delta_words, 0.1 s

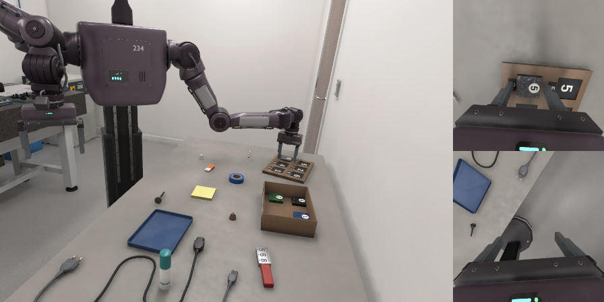R -423 301 687, 0 100 0, -88 0 -47, 110. L 337 502 1278, 0 100 0, 90 0 -44, 66. Base. Camera 530, 3 36 93, 100 -8 0

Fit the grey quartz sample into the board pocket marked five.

R right 0 tipaway 0 L right 0 tipaway 0 B500500500
